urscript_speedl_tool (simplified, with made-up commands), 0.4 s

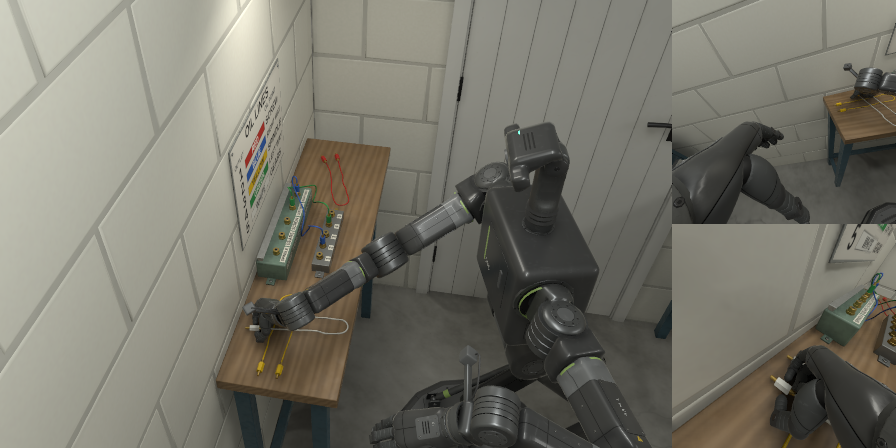R -203 1300 980, -39 91 -12, -23 3 97, 11, tips 18 28 107, 18 66 107, 6 44 74, -10 40 66, -22 39 59. L 131 1040 565, -3 94 34, 100 0 8, 96, tips 15 12 123, 21 -106 124, 4 -106 125, -13 -107 122, -28 -104 102. Base. Camera 1296, 0 69 73, 100 0 0

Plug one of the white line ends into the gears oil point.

right: speedl(in_tool([0.000, 0.000, 0.000, 0.00, 0.00, 0.00]), a=5)
right: rq_move(245)
right: set_thumb([0.000, 0.007, 0.000])
right: set_index([0.002, -0.015, 0.001])
right: set_middle([0.000, 0.000, 0.000])
right: set_ring([0.000, 0.000, 0.000])
right: set_little([0.000, 0.000, 0.000])
left: speedl(in_tool([0.000, 0.000, 0.000, 0.00, 0.00, 0.00]), a=5)
left: rq_move(0)
left: set_thumb([0.000, 0.000, 0.000])
left: set_index([0.000, 0.000, 0.000])
left: set_middle([0.000, 0.000, 0.000])
left: set_ring([0.000, 0.000, 0.000])
left: set_little([0.000, 0.000, 0.000])
set_base([0.000, 0.000, 0.000])
